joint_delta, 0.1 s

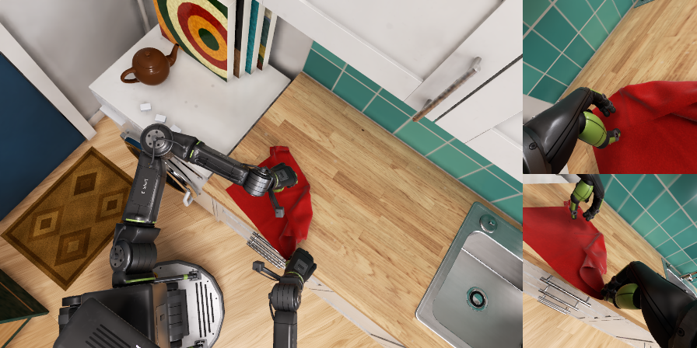R joints 103 5 -92 84 -103 60 -138, 494 150 993, 3 2 -100, 71 70 3, 0, tips 13 45 125, 24 49 125, 3 45 125, -10 43 56, -22 42 51. L joints 128 71 -122 109 69 -70 61, 500 396 987, 2 1 -100, -93 -36 -2, 31, tips 15 -24 124, 24 -70 126, 7 -70 126, -10 -40 66, -21 -39 60. Torso joints 352. Camera 279 129 2083, 14 28 -95, 98 -14 10

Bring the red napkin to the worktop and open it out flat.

R500500500500500500500501t504519493i497489496m502493496r500500500l501499501 L503507501537468429608501t500500500i500500500m500500500r500500500l499500500
